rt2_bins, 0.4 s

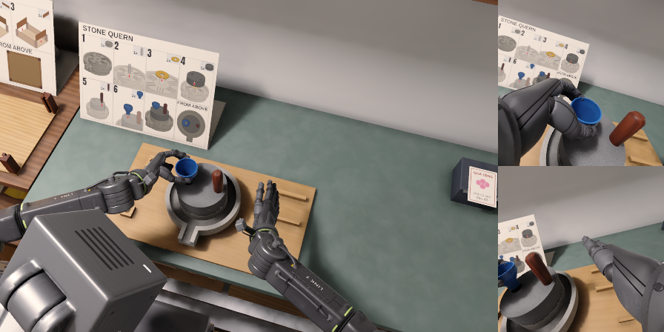R 491 -82 177, 34 72 -60, 90 -43 0, 25, tips 47 87 63, 23 120 81, 4 129 86, -15 122 82, -34 103 72. L 538 89 190, 35 -75 -55, -91 -42 0, 49, tips 13 -8 105, 20 -70 106, 5 -70 105, -8 -36 47, -18 -35 43. Base. Camera -14 -215 1219, 50 13 -85, 28 -96 2

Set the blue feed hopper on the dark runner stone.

0 128 128 128 128 128 128 178 128 128 128 128 128 128 128 128 128 128 128 128 128 128 128 127 126 122 128 128 128 146 128 128 128 128 128 128 128 128 128 128 128 128 128 128 128 128 128 128
